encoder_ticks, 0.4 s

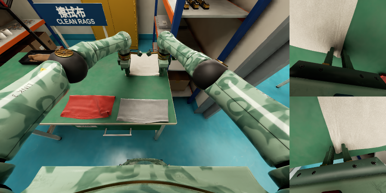R joints 87 -3 -64 23 92 -104 -33, 671 -106 813, 1 0 -100, 100 0 1, 25. L joints 96 1 -105 29 127 -91 -34, 670 112 813, 2 0 -100, -100 -1 -2, 25. Torso joints 243. Base. Head 0 56. Camera 177 0 1265, 56 0 -83, 0 -100 0
3041,2011,1322,2308,3095,865,1667,25,3138,2058,853,2381,3489,1010,1657,25,243,0,0,2048,2048,2686

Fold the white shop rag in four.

3062,1968,1321,2202,3082,908,1599,17,3122,2016,864,2285,3495,997,1611,17,243,0,0,2048,2049,2686
